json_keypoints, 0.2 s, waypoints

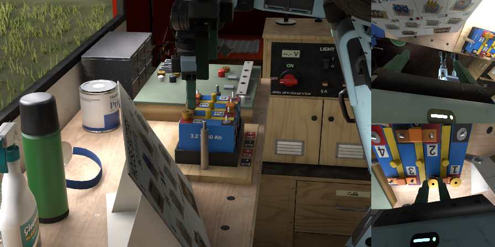R 458 31 151, 0 0 -100, -21 98 0, 23. L 375 339 345, 0 0 -100, 0 -100 0, 110. Base. Camera 229 1389 669, 16 -91 -39, -99 -17 -2
{"right": {"points": [457.9, 31.0, 270.7, 462.5, 9.6, 150.8, 453.4, 51.9, 150.7]}, "left": {"points": [375.2, 339.1, 465.1, 375.0, 274.1, 345.1, 374.9, 404.1, 345.1]}, "base": [0.0, 0.0, 0.000]}

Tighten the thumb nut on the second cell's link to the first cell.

{"right": {"points": [457.9, 30.6, 270.8, 455.9, 20.5, 150.8, 462.0, 40.0, 150.8]}, "left": {"points": [375.6, 338.9, 465.2, 375.4, 273.8, 345.2, 375.3, 403.8, 345.2]}}
